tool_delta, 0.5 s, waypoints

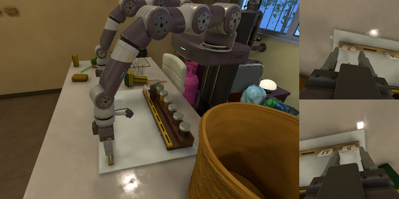R -262 502 920, 0 100 0, -24 0 97, 59. L -142 500 444, 0 100 0, -24 0 97, 59. Base. Camera 582, 2 54 84, 100 -3 0

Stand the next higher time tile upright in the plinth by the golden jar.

R499500536 L500500500 B500500500
